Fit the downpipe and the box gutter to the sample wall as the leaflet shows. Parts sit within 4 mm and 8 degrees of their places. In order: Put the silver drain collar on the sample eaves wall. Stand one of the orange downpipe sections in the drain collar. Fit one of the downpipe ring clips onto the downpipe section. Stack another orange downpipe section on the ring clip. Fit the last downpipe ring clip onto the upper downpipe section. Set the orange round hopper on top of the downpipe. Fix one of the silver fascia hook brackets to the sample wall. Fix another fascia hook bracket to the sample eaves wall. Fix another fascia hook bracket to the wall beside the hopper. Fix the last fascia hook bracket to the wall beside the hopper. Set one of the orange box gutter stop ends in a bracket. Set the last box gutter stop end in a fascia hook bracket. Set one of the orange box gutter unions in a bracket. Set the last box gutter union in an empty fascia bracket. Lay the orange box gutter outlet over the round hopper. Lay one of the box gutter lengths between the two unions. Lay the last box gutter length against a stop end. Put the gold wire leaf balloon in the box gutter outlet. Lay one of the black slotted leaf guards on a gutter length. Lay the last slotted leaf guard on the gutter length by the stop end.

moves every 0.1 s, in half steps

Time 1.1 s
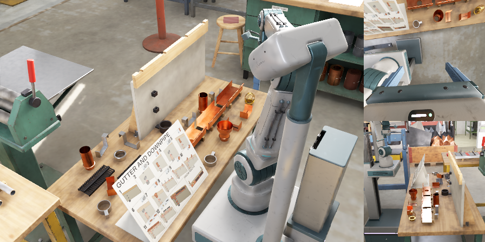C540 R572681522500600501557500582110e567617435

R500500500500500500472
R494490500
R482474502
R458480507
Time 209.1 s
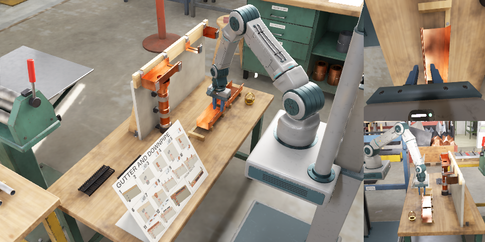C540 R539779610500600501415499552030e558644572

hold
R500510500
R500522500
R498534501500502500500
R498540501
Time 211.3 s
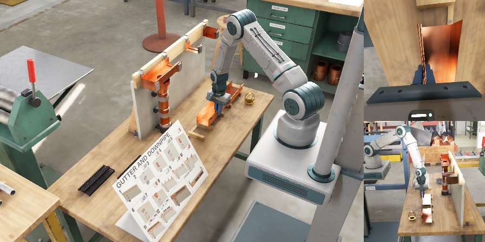C540 R539785610500600502415499553007e556648573

R500476500
R500488500
hold
hold
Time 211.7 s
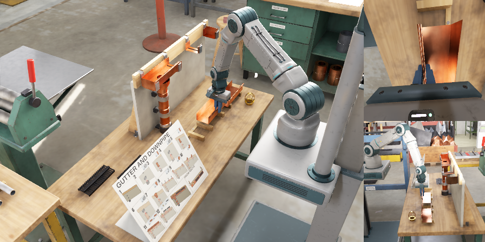C540 R539782610500600502415499553007e556646572

hold
R498478501
R498454501
R495424504
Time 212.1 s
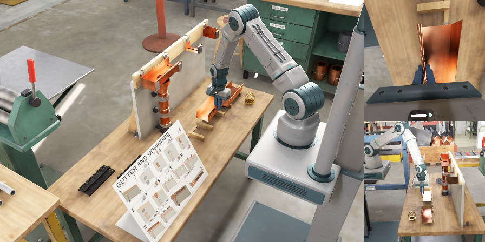C540 R539777610500600502415499553007e557643571

R493408505
R488394509
R489388510
R487382511
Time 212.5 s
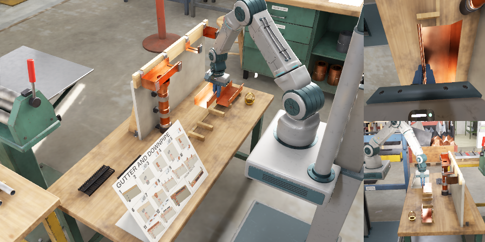C540 R537758611500600502415499553007e561630563

R486382514501500502500e520444450
R483384513
R480384514
R480384516
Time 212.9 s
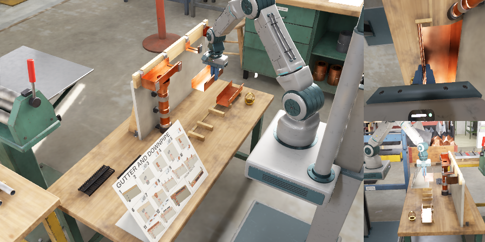C540 R534735614499600502415498553007e565620553

R477384519
R474388522
R467390527
R456402537
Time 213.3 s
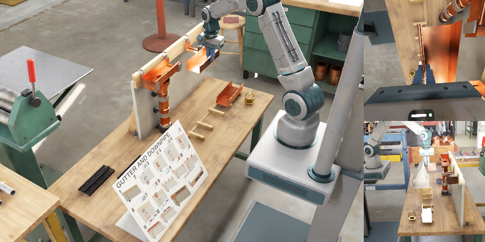C540 R528710619499600502415498553007e568615548

R443414547
R430434558501498502500
R423452562
R429486556
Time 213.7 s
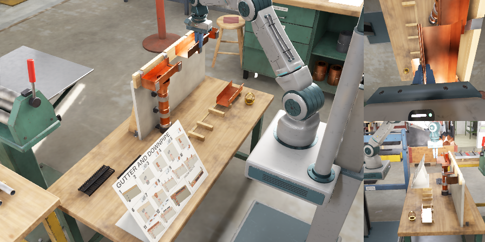C540 R516698628499600502415498552007e563622554

R440512545
R458528530
R475524518
R489514506
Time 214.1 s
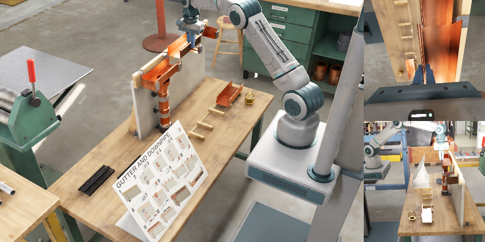C540 R507702635499600502415498552007e556633562

hold
hold
R500498500
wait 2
R500500500
R498502501501500504500
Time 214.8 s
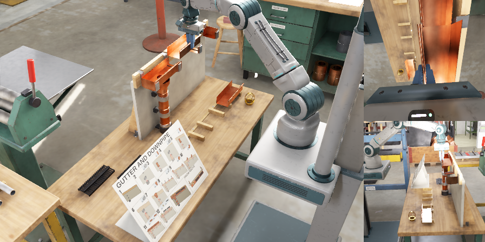C540 R506703635498600502415497552007e556633562

R498506501504500505500
R498506501504500505500
R498508501504500505500
R497508503505500507500
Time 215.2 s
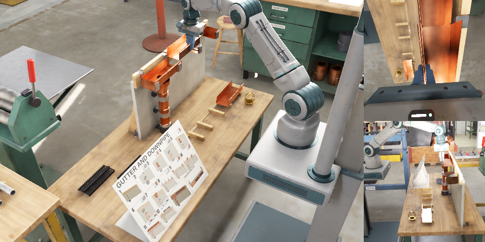C540 R506704636495600505415494552007e557632561

R497510503505500507500
R499506503502500506500
R498506501501500504500
R498508501
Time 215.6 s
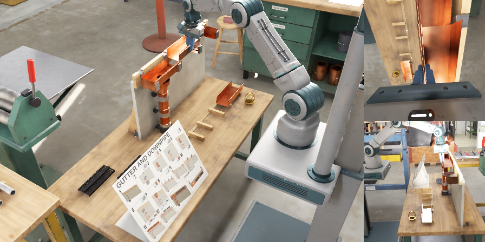C540 R505707636492599506415490552007e558631561

R501506497
R503504497
R504504499
R502506499500500500500
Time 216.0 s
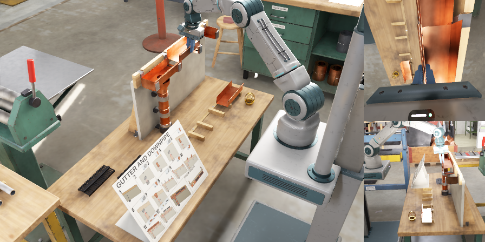C540 R506708636492599507415490552007e558631561

R500506500499500498500
R500504500499500496500
R500504500499500496500
R500506500496500495500
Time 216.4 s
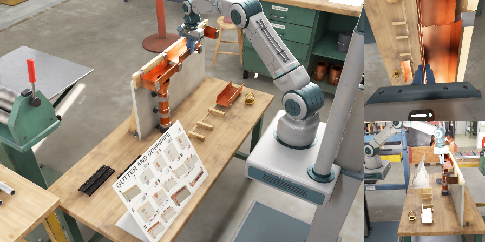C540 R506709636494600506415492552007e557632562

R500506500496500495500
R499508503496500495500
R498508501499500496500
R498508501
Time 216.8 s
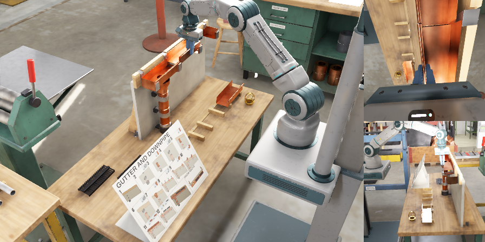C540 R505711636498600503415496552007e555636563

R499508498499500498500
R500510500
R500510500
R500508500
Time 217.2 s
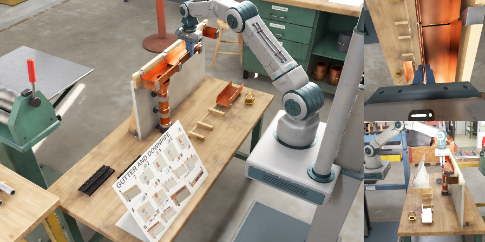C540 R505714636499600502415498552007e554637564

R500506500e494500496
R500508500
R500508500
R499508498
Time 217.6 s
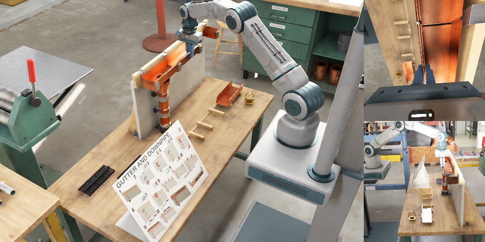C540 R505716636499600502415498552007e553638564

R500506500
hold
hold
hold
R500498500500500500500
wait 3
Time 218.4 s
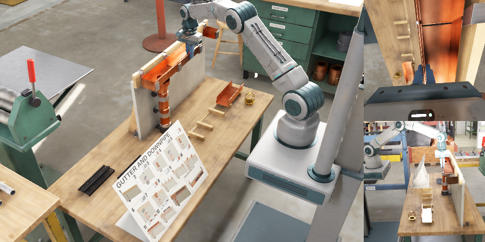C540 R505716636498600503415497552007e553638564

R500500500500500500513
hold
hold
hold
R500494500
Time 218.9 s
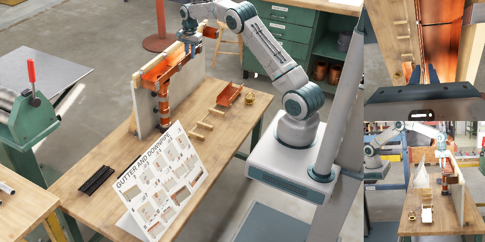C540 R505716637498600503415497552020e553638564

R500476500
R502454499
R508434497500502500500
R524436495500510500500
